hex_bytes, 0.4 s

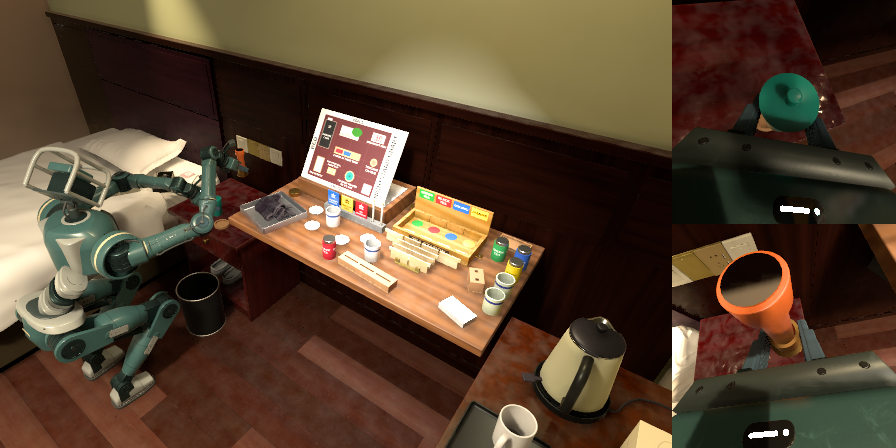R -426 911 1747, 46 64 61, 80 0 -60, 38. L -580 1118 1759, 65 71 28, 40 0 -92, 54. Base. Camera 1239, 0 57 82, 100 0 0

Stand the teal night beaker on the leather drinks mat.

7F3809809800800800FC87EE803806800800800919800800800
